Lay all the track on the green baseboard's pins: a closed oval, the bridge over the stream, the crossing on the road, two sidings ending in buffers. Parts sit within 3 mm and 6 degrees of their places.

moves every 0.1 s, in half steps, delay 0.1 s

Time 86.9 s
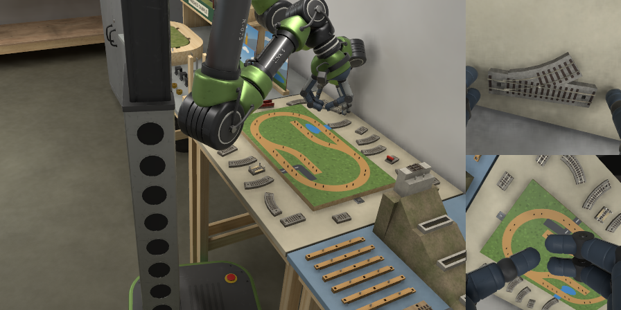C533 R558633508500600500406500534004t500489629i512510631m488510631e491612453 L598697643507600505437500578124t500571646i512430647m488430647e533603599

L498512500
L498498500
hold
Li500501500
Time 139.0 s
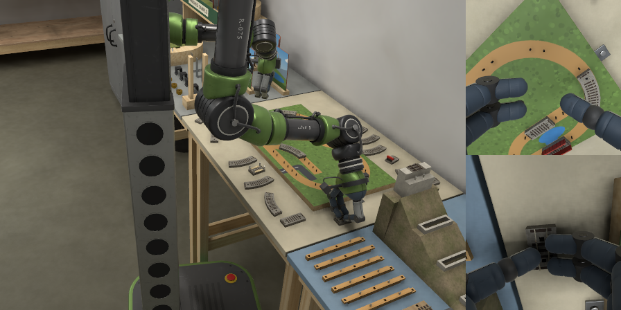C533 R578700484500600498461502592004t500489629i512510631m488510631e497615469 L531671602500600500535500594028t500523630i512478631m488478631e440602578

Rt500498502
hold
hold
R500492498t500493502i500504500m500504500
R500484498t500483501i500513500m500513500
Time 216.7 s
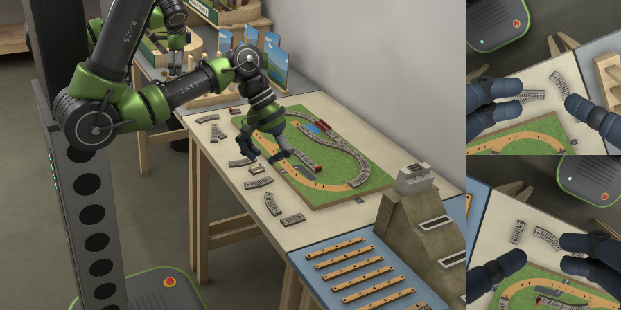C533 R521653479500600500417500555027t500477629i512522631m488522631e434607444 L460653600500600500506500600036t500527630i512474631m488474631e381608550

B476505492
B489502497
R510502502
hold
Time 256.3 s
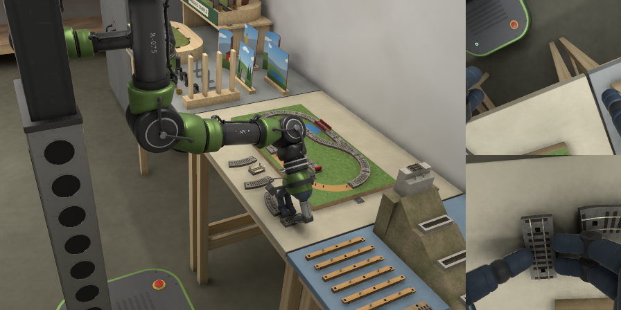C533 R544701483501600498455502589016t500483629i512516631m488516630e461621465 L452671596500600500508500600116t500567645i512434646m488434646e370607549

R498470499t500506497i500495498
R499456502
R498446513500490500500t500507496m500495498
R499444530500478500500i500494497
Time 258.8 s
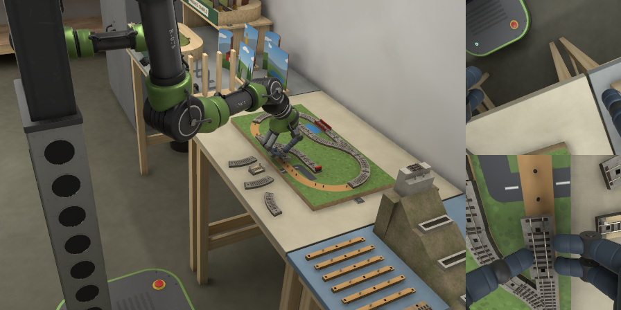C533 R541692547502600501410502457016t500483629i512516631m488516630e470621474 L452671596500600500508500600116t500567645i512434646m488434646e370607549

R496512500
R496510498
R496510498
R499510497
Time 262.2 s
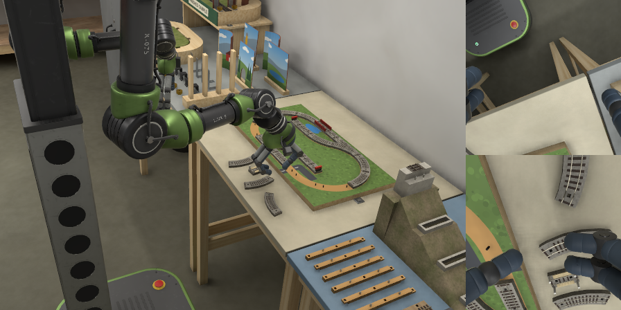C533 R535688518502600502405503470035t500473629i512526631m488525631e452620456 L452671596500600500508500600116t500567645i512434646m488434646e370607549

R479534408498512499500
R485534433500508500500
R491526458500506500500
R495514478
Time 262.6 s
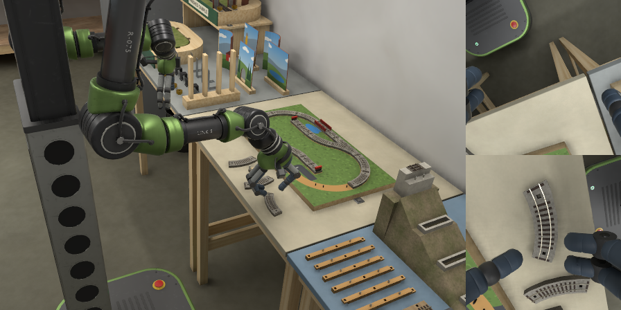C533 R531693500502600501403503478035t500473629i512526631m488525631e441617452 L452671596500600500508500600116t500567645i512434646m488434646e370607549

hold
hold
R500500500
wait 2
R501512498497500501500
R501524498
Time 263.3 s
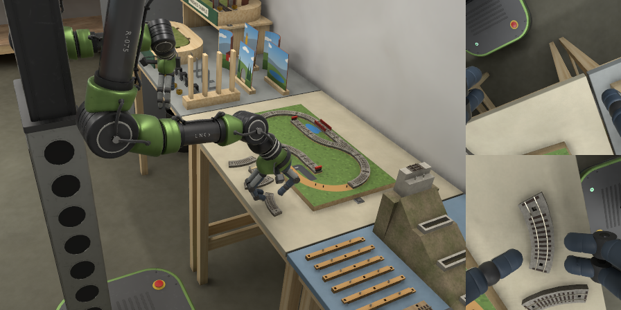C533 R531694498503600501402503479035t500473629i512526631m488525631e440617452 L452671596500600500508500600116t500567645i512434646m488434646e370607549

R501530498
R500528500
R500522500
R500514500
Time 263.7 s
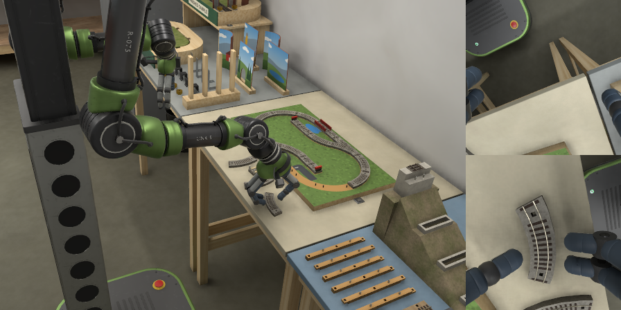C533 R531698498502600500402502479035t500473629i512526631m488525631e441617453 L452671596500600500508500600116t500567645i512434646m488434646e370607549

R500508500
hold
hold
hold
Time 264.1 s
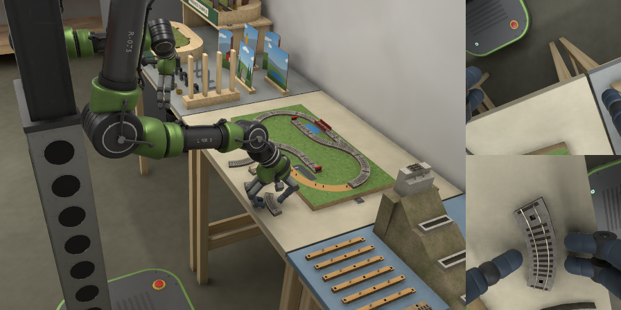C533 R531701498502600500402502479035t500473629i512526631m488525631e442618453 L452671596500600500508500600116t500567645i512434646m488434646e370607549

Rt500504500i500495500m500496500
Rt500505500m500495500
Ri500495500m500495500
Rt500505500i500495500m500495500
Rt500505501i500495500m500495500
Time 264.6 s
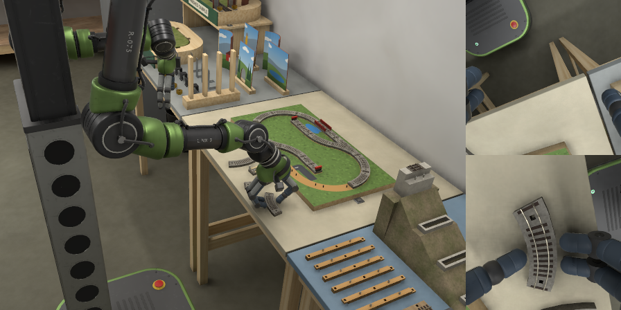C533 R531701498502600500402502479027t500478629i512522631m488521631e442618453 L452671596500600500508500600116t500567645i512434646m488434646e370607549

Rt500505500i500495500m500495500
Rt500505500i500495500m500495500
Rt500501499i500499499m500499499
Rt500502498i500498498m500498498
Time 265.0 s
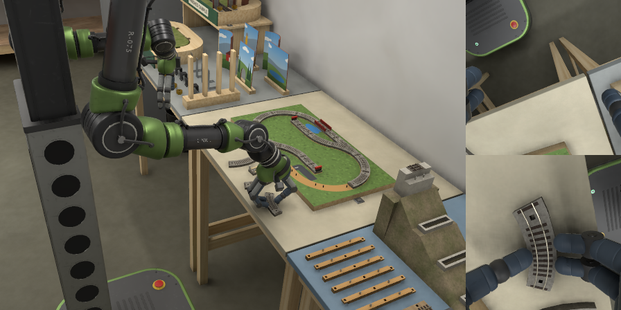C533 R531701498502600500402502479018t500482630i512517631m488517631e442618453 L452671596500600500508500600116t500567645i512434646m488434646e370607549

Rt500503498i500498498
R498500499t500504498i500497499m500497499
R498492499t500505498i500496499
R498484499m500496499
R500470500t500506497i500495498
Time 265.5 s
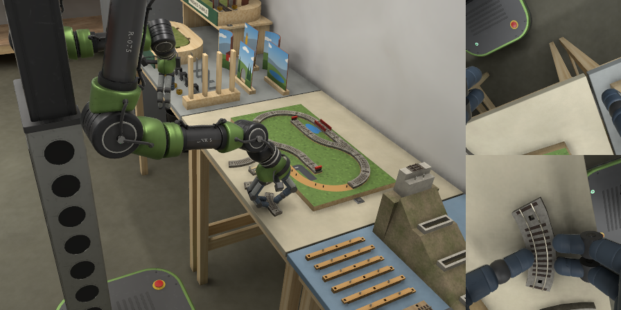C533 R531701498502600500402502479016t500483629i512516630m488516630e442618453 L452671596500600500508500600116t500567645i512434646m488434646e370607549

R501458503m500495498
R499448517500502500500
R497444539
R494454568500504500500
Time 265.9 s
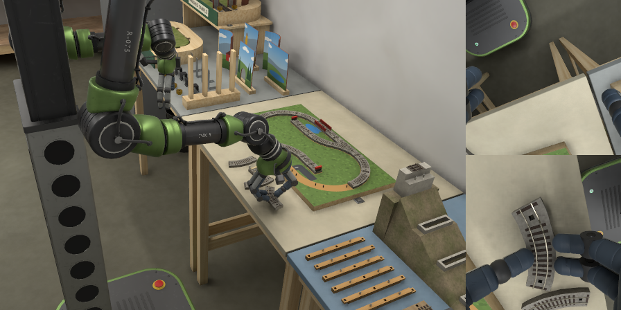C533 R531694498502600500402502479016t500483629i512516631m488516631e441617452 L452671596500600500508500600116t500567645i512434646m488434646e370607549

R493468594500504500500
R490484619500506500500
R490492637500506500500
R488498647502508501500
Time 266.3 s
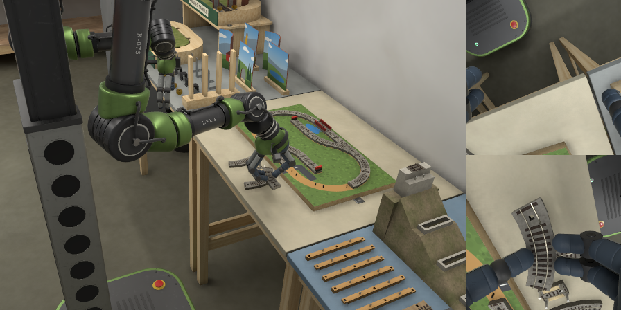C533 R530688513503600500402502481016t500483629i512516631m488516631e449619452 L452671596500600500508500600116t500567645i512434646m488434646e370607549

R489500650502508501500
R487500649502508501500
R487498649500508500500
R487498649502508501500
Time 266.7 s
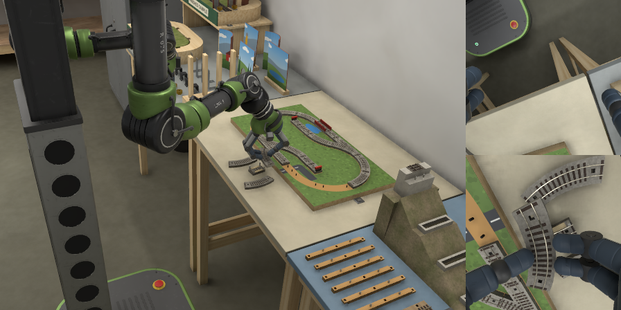C533 R528688539503600500401503486016t500483629i512516631m488516631e463621464 L452671596500600500508500600116t500567645i512434646m488434646e370607549

R487498649502508501500
R487500649502506501500
R487504644500506500500
R488512632500506500500
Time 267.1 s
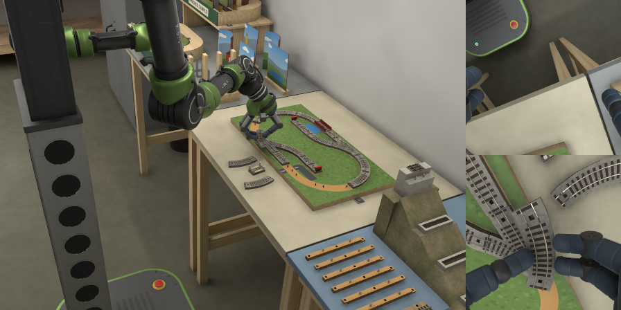C533 R526688565502600500400502491016t500483629i512516631m488516631e472619485 L452671596500600500508500600116t500567645i512434646m488434646e370607549

R490520610500506500500
R492522582502504501500
R493518556
R495510529502502501500
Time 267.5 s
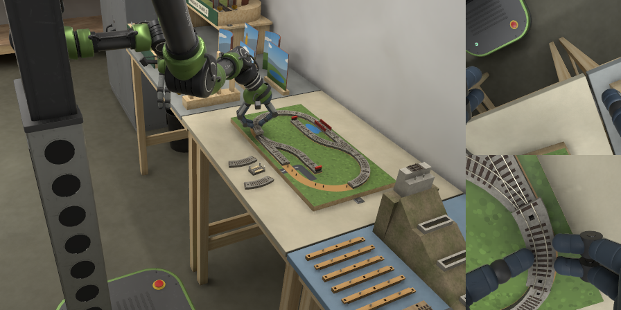C533 R524691586502600499400502494016t500483629i512516631m488516631e478610507 L452671597500600500508500600116t500567645i512434646m488434646e370607549

R497504512
Ri500494497
hold
hold
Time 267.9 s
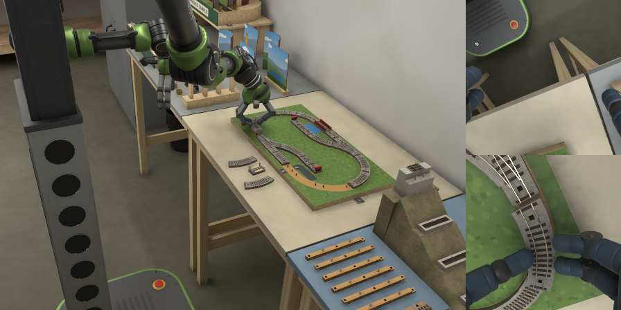C533 R523693590502600500400502495016t500483629i512516631m488516631e479607513 L452671596500600500508500600116t500567645i512434646m488434646e370607549

hold
hold
R502498496
hold
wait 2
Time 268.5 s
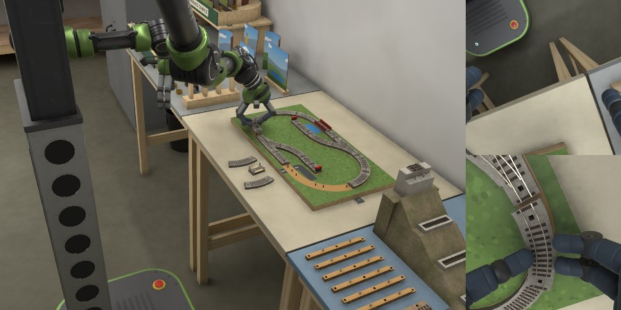C533 R524693590502600500400502495016t500483629i512516631m488516631e479607512 L452671596500600500508500600116t500567645i512434646m488434646e370607549

R497504496
R498508495
R498510495
R497508496
R499508497
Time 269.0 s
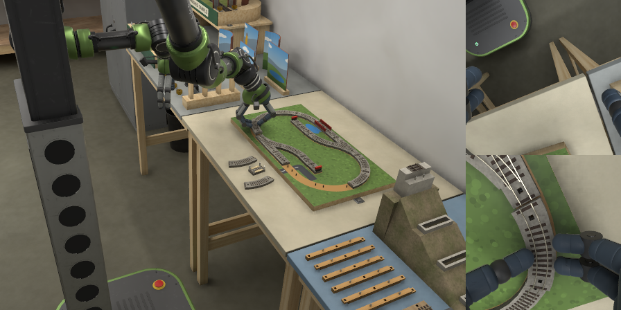C533 R524694590502600500400502495016t500483629i512516631m488516631e479607513 L452671596500600500508500600116t500567645i512434646m488434646e370607549

R498508499
R499508497
R499508497
hold
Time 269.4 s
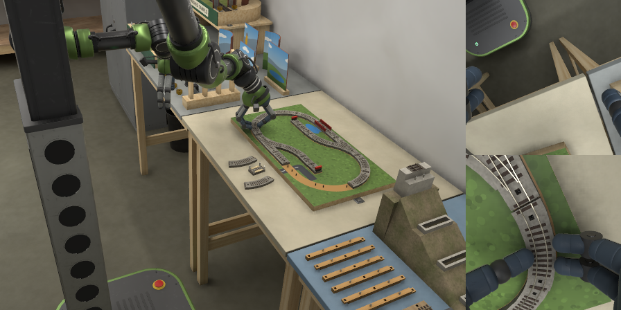C533 R523696590502600500400502495016t500483629i512516631m488516631e479607513 L452671596500600500508500600116t500567645i512434646m488434646e370607549

hold
hold
Rt500505498i500495497m500496498
R499496497t500502499i500498499m500499499
R499490497t500499500i500501500m500501500
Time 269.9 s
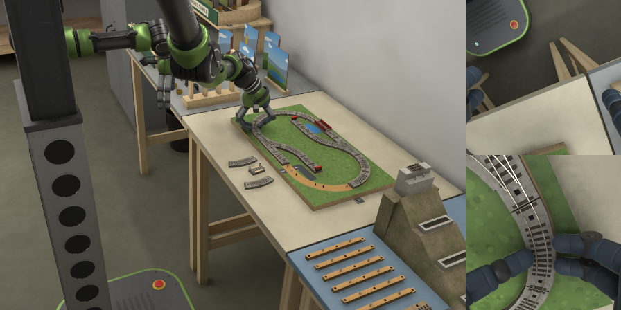C533 R523696590502600500400502495016t500483629i512516630m488516630e480606514 L452671596500600500508500600116t500567645i512434646m488434646e370607549

R499480497t500498500i500503500m500502500
R499468497t500496500i500504500m500504500
R498458495t500493500i500508500m500508500
R499462479500510500500t500494500i500506500
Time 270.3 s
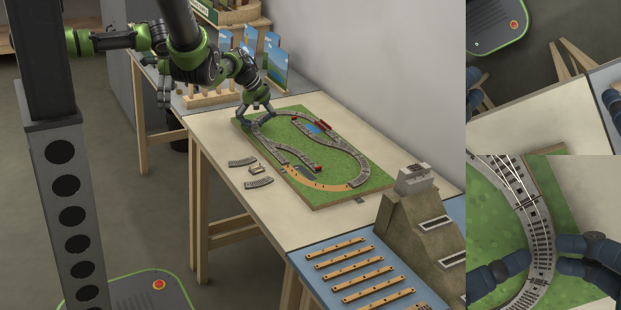C533 R523693590502600500400502495021t500480629i512519631m488519630e479607512 L452671596500600500508500600116t500567645i512434646m488434646e370607549

R497472459500522500500
R498482430500540500500
R499490404500554500500t500499500
R500494378500568500500
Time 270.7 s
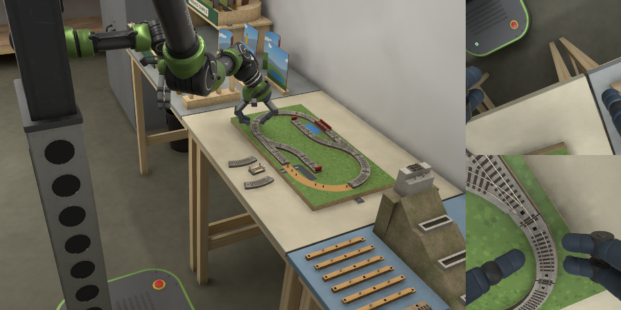C533 R523688582502600500401502510032t500475629i512524631m488524630e477611506 L452671596500600500508500600116t500567645i512434646m488434646e370607549

R499498362500576500500
R499500353500582500500
R499506353498584499500
R500518365498578499500
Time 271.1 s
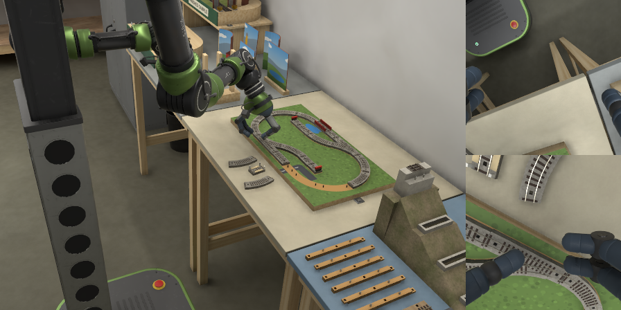C533 R523688562502600500412502548032t500475629i512524631m488525630e474617492 L452671596500600500508500600116t500567645i512434646m488434646e370607549

R500532385498566499500
R499536413498550499500
R499532437497536501500
R499520464
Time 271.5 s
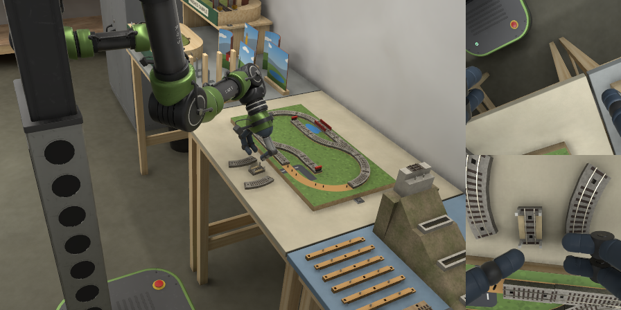C533 R523693540502600499441502581032t500475629i512524631m488525630e472619481 L452671596500600500508500600116t500567645i512434646m488434646e370607549

R499508484500508500500
R500500496500502500500
hold
hold
